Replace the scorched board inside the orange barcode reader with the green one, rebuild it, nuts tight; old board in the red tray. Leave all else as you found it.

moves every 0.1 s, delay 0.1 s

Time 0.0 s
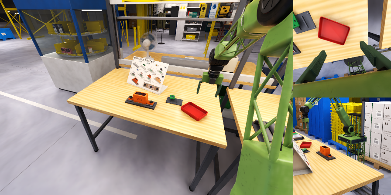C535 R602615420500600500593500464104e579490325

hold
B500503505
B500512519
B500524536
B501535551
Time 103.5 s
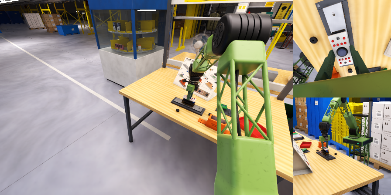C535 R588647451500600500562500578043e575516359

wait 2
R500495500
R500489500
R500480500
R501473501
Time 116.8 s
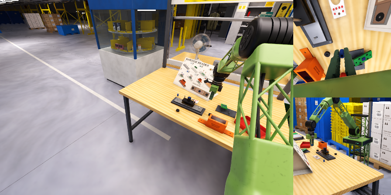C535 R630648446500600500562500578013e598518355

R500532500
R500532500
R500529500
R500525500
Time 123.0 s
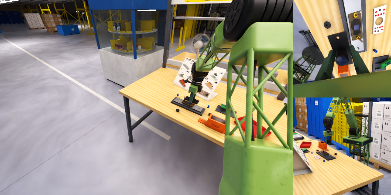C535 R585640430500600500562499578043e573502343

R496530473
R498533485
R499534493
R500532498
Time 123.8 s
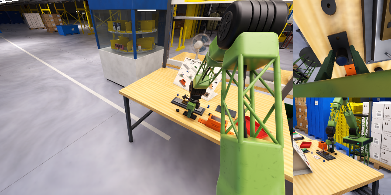C535 R584666419500600500562500578043e574509351

hold
hold
hold
hold
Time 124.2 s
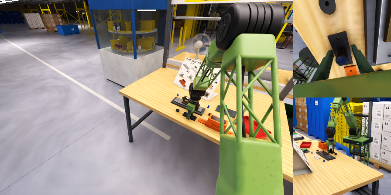C535 R584667419500600500562500578054e574510353

hold
R500495500
R500489500
R500479500
R500470500
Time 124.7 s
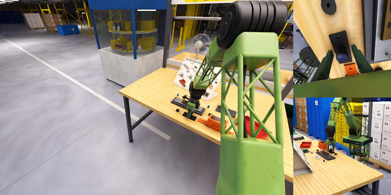C535 R584664419500600500562500578054e574509351

R500462500
R500459502500500500470
R499460510
R498463521
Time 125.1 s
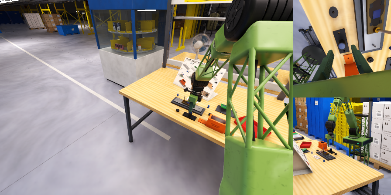C535 R584647420500600500562500578046e572501342

R497474535
R496483545
R496489550
R496492550
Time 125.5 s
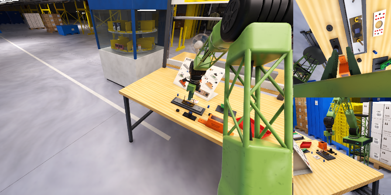C535 R582636436500600499562500578024e571502343

R496500546
R496510541
R498521526
R499530512
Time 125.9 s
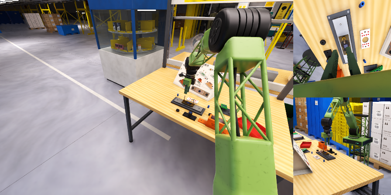C535 R581637455500600499562500578024e570513356

R500533503
R500532501
R501530500
R500528500
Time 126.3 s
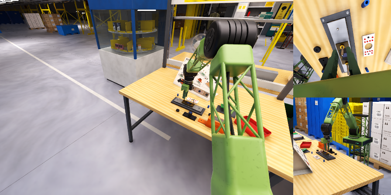C535 R580651457500600500562500578024e571520363

R500521499
R500513500
hold
R500501500
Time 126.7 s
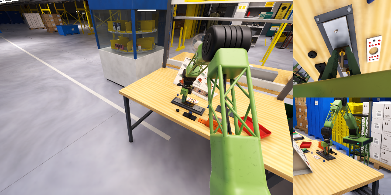C535 R581659457500600500562500578024e571524367

R500500500500500500484
R500500500
hold
hold
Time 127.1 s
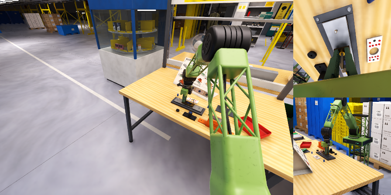C535 R581660457500600500562500578014e571524367

hold
hold
R500500500500500500495
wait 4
R500494500
R500488500
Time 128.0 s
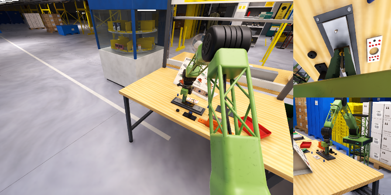C535 R581660457500600500562500578013e571524367

R500479500
R500473500
R500469499
R500467500
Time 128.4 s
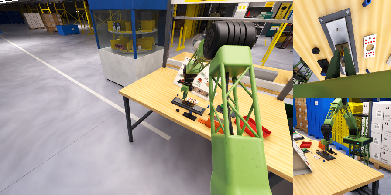C535 R581651457500600500562500578013e571520364

R500467500
R501468502
R503473512
R505483523
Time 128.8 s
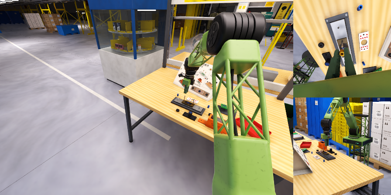C535 R581636457500600500562500578013e570515358

R508505534
R509522540
R510533541
R508534537
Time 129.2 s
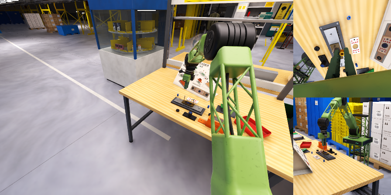C535 R584636471500600499562501578013e572524367

R506535528
R504537518
R502536508
R501534503
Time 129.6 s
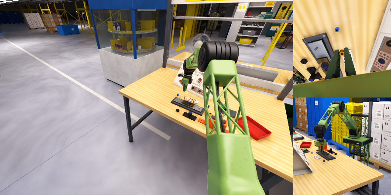C535 R587652483500600499562501578013e574540379

R500531501
R500527500
R500519500
R500510499501500500511
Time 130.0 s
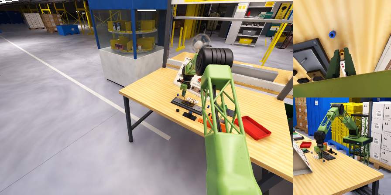C535 R587666484500600500562500578013e575547384

R500504499
R500501500
hold
hold
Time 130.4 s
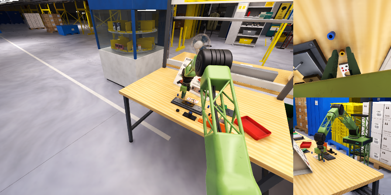C535 R587669484500600500562499578024e575548384

hold
R500495500
R500488500
R500476500
R500467498
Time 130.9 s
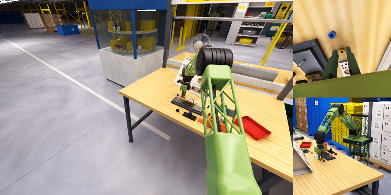C535 R587665484500600500562500578024e575547383

R502460490
R504460481
R507465468
R510472458
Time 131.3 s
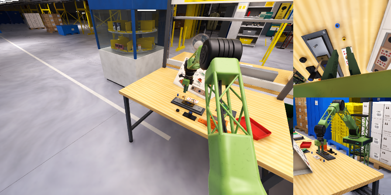C535 R588648478500600501562499578024e575536376

R512476452
R511477452499500500500
R510481452
R510489455
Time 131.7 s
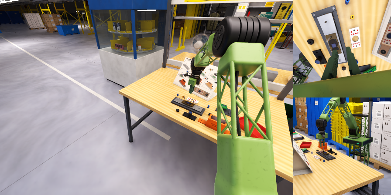C535 R593638457500600501562499578024e577518360

R508507468
R504525482
R501535493
R500534498
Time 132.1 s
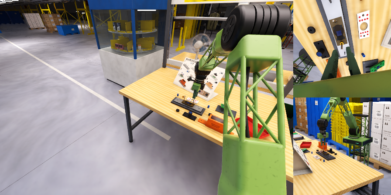C535 R596643445500600500562500578024e579511352

R500533500
R500531500
R500521500
R500513501
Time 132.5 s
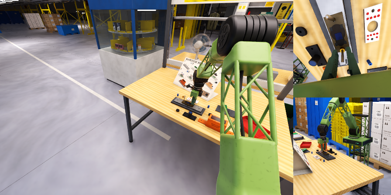C535 R596657445500600500562500578024e580517359

R500506500
hold
hold
R500500500500500500485
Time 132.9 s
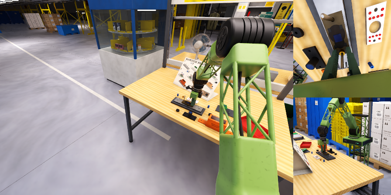C535 R596659445500600500562500578024e580519361

R500500500
hold
hold
hold
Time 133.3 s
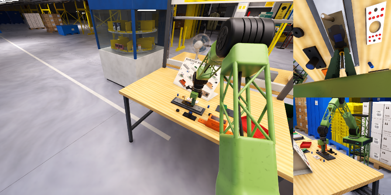C535 R596659445500600500562500578013e580519361

R500500500500500500495
hold
hold
R500495500
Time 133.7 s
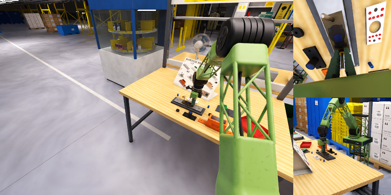C535 R596659445500600500562500578013e580519361

R500489500
R500479500
R500472500
R500467500
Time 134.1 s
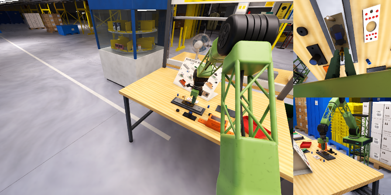C535 R596653445500600500562500578013e580516358

R500467500
R500467500
R502467501
R511474505
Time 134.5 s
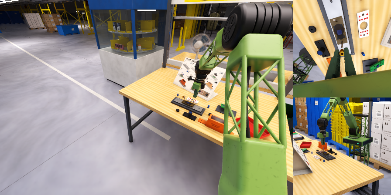C535 R596638445500600500562500578013e579510352

R523484509
R533503514
R538521516
R539531517
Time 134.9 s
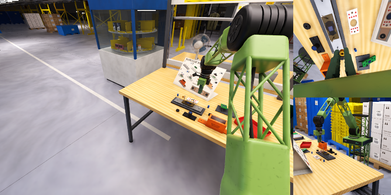C535 R607635450500600500562500578013e583511352

R536532515
R527534511
R518537507
R508535504
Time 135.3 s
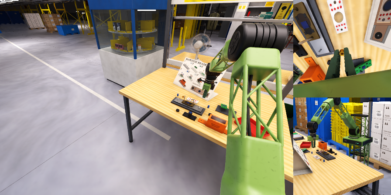C535 R621650455500600500562500578013e593522361

R503534501
R501531500
R500527500
R500519500
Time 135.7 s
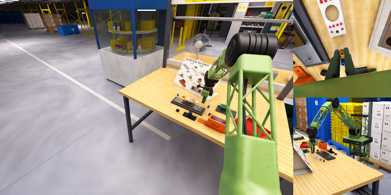C535 R622664456500600500562500578013e596530367

R500511500500500500511
R500504500
hold
hold
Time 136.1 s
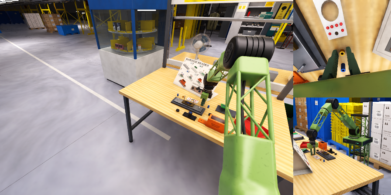C535 R622668456500600500562500578024e596533369

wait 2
R500495500
R500488500
R500476500
R499467499500500500530
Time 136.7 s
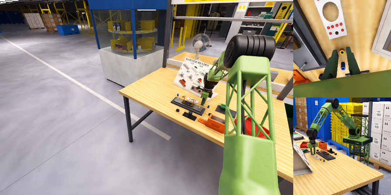C535 R622666456500600500562500578024e596532368

R495460499
R488458498
R473466496
R459475494
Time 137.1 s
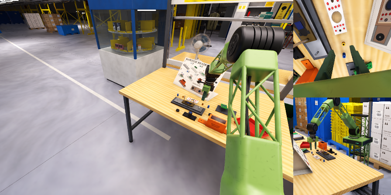C535 R620649455500600500562500578051e593523362

R451482493
R450487493
R453499493
R460512494
